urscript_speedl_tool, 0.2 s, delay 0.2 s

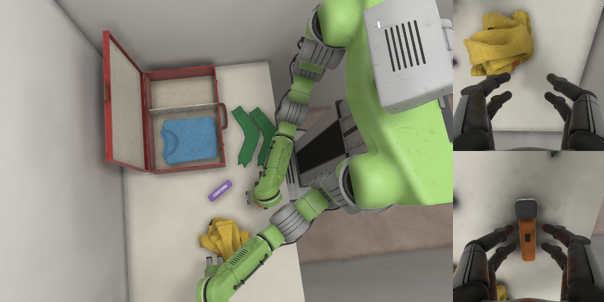R 135 1237 48, 0 100 0, 99 0 11, 45, tips 18 -31 147, 18 30 147, -18 30 147, -18 -30 147. L -42 1098 -226, 0 100 0, 11 0 -99, 59, tips 18 37 146, 18 -38 146, -18 -38 146, -18 38 146. Base. Camera 1257, -1 98 19, 100 1 0

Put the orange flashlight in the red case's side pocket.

speedl(in_tool([0.000, 0.000, 0.000, 0.00, 0.00, 0.00]), a=5) # right
rq_move(180) # right
set_thumb([0.000, 0.028, -0.001]) # right
set_index([0.000, -0.029, -0.001]) # right
set_middle([0.000, -0.029, -0.001]) # right
set_ring([0.000, 0.029, -0.001]) # right
speedl(in_tool([0.000, 0.000, 0.000, 0.00, 0.00, 0.00]), a=5) # left
rq_move(136) # left
set_thumb([0.000, 0.000, 0.000]) # left
set_index([0.000, 0.000, 0.000]) # left
set_middle([0.000, 0.000, 0.000]) # left
set_ring([0.000, 0.000, 0.000]) # left
set_base([0.000, 0.000, 0.00])
